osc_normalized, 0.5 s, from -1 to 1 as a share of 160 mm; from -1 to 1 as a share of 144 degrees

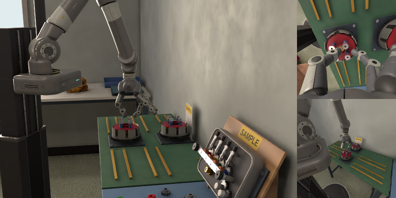R 383 218 142, 1 0 -100, 97 24 1, 28, tips 0 -26 176, 30 125 157, 0 25 178, -30 124 157. Base. Camera 1012 -1365 594, -31 93 -22, 95 32 -1

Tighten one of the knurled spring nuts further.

[-0.029, 0.062, -0.002, -0.003, -0.002, 0.433, 0.64, 0.000, 0.000, 0.000, 0.000, 0.000, 0.000, 0.000, 0.000, 0.000, 0.000, 0.000, 0.000, 0.000, 0.000, 0.000]
